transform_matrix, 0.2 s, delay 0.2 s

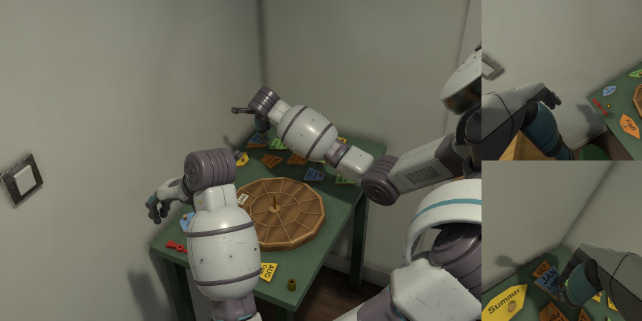R 828 -482 81, 4 -1 -100, 32 -95 2, 0, tips 21 44 153, 24 73 154, 9 55 79. L 674 188 315, 0 0 -100, -100 0 0, 119, tips 21 14 152, 30 -130 154, 6 -130 154. Base. Camera 45 870 1205, 43 -66 -62, -86 -50 -8
right matrix: 0.946 0.322 0.045 0.828 0.322 -0.947 -0.009 -0.482 0.039 0.023 -0.999 0.081; gripper: 0.000; thumb: 0.021 0.044 0.153; index: 0.024 0.073 0.154; middle: 0.009 0.055 0.079
left matrix: 0.000 -1.000 -0.001 0.674 -1.000 0.000 0.000 0.188 0.000 0.001 -1.000 0.315; gripper: 0.119; thumb: 0.021 0.014 0.152; index: 0.030 -0.130 0.154; middle: 0.006 -0.130 0.154
base: 0.000 0.000 0.000

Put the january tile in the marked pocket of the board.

right matrix: 0.931 0.359 0.061 0.800 0.360 -0.933 -0.002 -0.382 0.056 0.024 -0.998 0.081; thumb: 0.023 0.057 0.149; index: 0.026 0.061 0.151
left matrix: 0.000 -1.000 0.000 0.674 -1.000 0.000 0.000 0.188 0.000 0.000 -1.000 0.315
